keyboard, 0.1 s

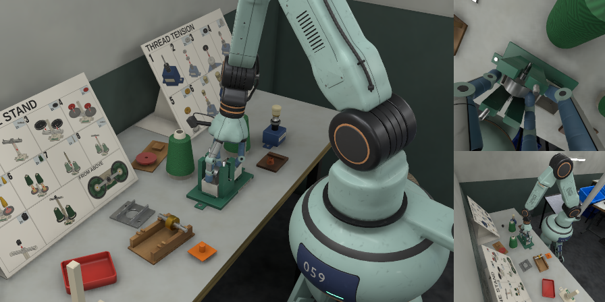R 9 750 1145, -13 99 -11, 50 16 85, 39, tips 0 -60 146, 10 8 146, -9 6 146. Base. Camera 808, 2 52 85, 100 -3 0

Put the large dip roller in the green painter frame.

> w1 z4 middle 1 1 -2
